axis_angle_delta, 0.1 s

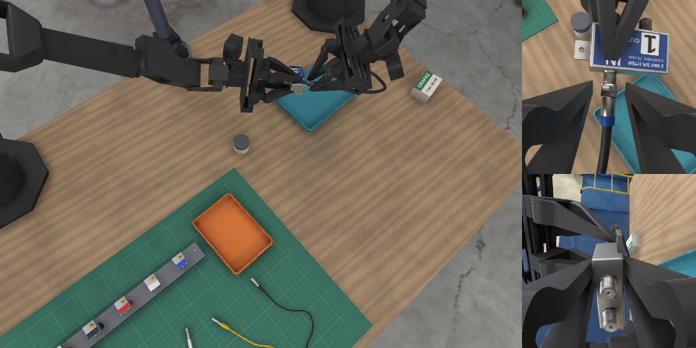R 299 129 155, 54 83 -13, 9 -21 -97, 17. L 321 159 154, -29 -49 -82, -84 55 -3, 24. Camera 594 -209 701, -30 28 -91, 60 80 5

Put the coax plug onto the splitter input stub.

right position: 0.0 0.0 0.0; rotation: -0.57 -0.82 0.08 3.1; gripper: 0.7
left position: 0.0 0.0 0.0; rotation: -0.87 0.19 0.46 0.1; gripper: 2.4
